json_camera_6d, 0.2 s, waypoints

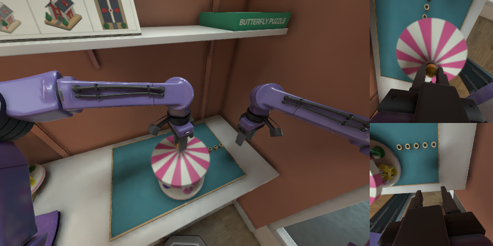R 253 71 529, 0 74 68, 87 -33 36, 48. L -18 79 462, -1 74 67, 47 59 -65, 29. Base. Camera 1428, 0 -74 -67
{"right": {"position": [0.253, 0.071, 0.529], "rotation": [-0.486, -0.591, 0.644, 0.874, -0.326, 0.361], "gripper": 0.048}, "left": {"position": [-0.018, 0.079, 0.462], "rotation": [0.880, -0.315, 0.355, 0.474, 0.595, -0.649], "gripper": 0.029}, "base": [0.000, 0.000, 0.000]}

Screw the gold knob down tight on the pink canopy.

{"right": {"position": [0.253, 0.071, 0.529], "rotation": [-0.486, -0.590, 0.644, 0.874, -0.327, 0.360], "gripper": 0.048}, "left": {"position": [-0.019, 0.079, 0.463], "rotation": [0.998, 0.042, -0.035, -0.055, 0.668, -0.742], "gripper": 0.025}, "base": [0.000, 0.000, 0.000]}
